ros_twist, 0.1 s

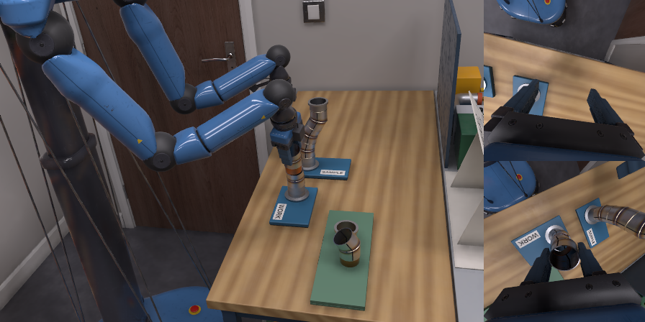R 527 61 173, 2 36 -93, 30 89 34, 52. L 457 350 122, 0 0 -100, 0 100 0, 94. Base. Camera 747 -1130 873, -25 83 -51, 97 22 -12

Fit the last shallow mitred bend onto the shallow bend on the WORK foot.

right_twist: {linear: {x: 0.005, y: 0.008, z: -0.008}, angular: {x: 0.00, y: 0.00, z: 0.00}}
right_gripper: {position: 0.039}
left_twist: {linear: {x: 0.000, y: 0.000, z: 0.000}, angular: {x: 0.00, y: 0.00, z: 0.00}}
left_gripper: {position: 0.094}
cmd_vel: {linear: {x: 0.000, y: 0.000}, angular: {z: 0.00}}
